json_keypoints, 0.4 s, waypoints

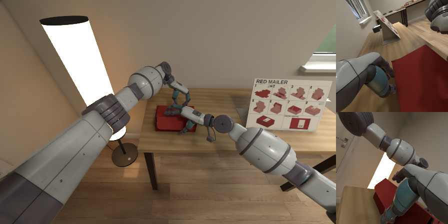R 701 -39 883, 27 60 -76, 49 60 64, 119, tips 21 -11 152, 30 127 154, 6 129 154. L 878 -84 855, -22 0 -98, -12 99 3, 24, tips 21 -37 152, 29 -81 154, 5 -82 154. Base. Head 0 43. Camera 215 0 1410, 73 0 -68, 0 -100 0
{"right": {"points": [668.7, -110.9, 974.1, 667.1, -80.8, 838.7, 734.5, 2.0, 927.7], "thumb": [21.3, -11.4, 151.8], "index": [29.9, 127.3, 154.4], "middle": [5.8, 129.1, 154.3]}, "left": {"points": [904.6, -83.8, 971.5, 875.5, -61.9, 855.1, 880.6, -105.4, 853.9], "thumb": [20.8, -37.4, 152.3], "index": [29.0, -81.2, 154.1], "middle": [5.5, -82.1, 154.2]}, "base": [0.0, 0.0, 0.000], "head": [0.000, 0.751]}

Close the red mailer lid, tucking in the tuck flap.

{"right": {"points": [679.7, -116.2, 986.4, 682.2, -81.9, 852.5, 737.4, 2.5, 945.5], "thumb": [17.1, -8.9, 152.0], "index": [29.9, 128.5, 154.2], "middle": [5.8, 129.1, 154.1]}, "left": {"points": [903.5, -83.6, 971.7, 874.1, -59.9, 855.4, 879.4, -107.0, 854.1], "thumb": [21.4, -34.8, 153.0], "index": [30.1, -82.2, 154.1], "middle": [5.5, -82.2, 154.2]}, "head": [0.001, 0.752]}
